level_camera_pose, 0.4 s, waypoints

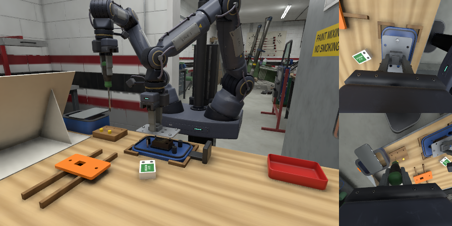R -247 56 774, -1 100 -1, 73 0 -69, 29. L -46 225 617, 0 100 0, 40 0 92, 33. Base. Camera 1198, 0 28 96, 100 -1 0
R438514443499600499573500431029 L488556404500600500540500592033 B500500500

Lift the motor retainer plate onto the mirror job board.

R438514443499600499573500431000 L450556393500600500540500592001
